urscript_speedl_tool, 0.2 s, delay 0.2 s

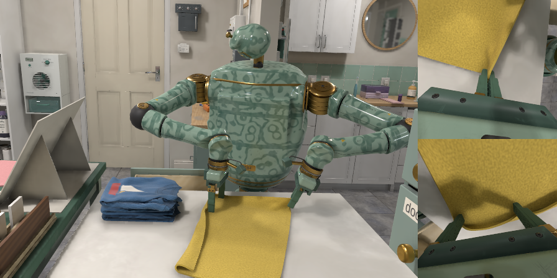R 45 529 1128, 0 100 -1, -30 -1 -95, 110. L 292 512 1095, -33 94 12, 17 -6 98, 3. Base. Camera 1346, 1 26 96, 100 -3 0

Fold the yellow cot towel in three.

speedl(in_tool([-0.013, 0.000, -0.001, 0.00, 0.00, 0.00]), a=5) # right
rq_move(0) # right
speedl(in_tool([0.000, 0.000, 0.000, 0.00, 0.00, 0.00]), a=5) # left
rq_move(255) # left
set_base([0.000, 0.000, 0.00])
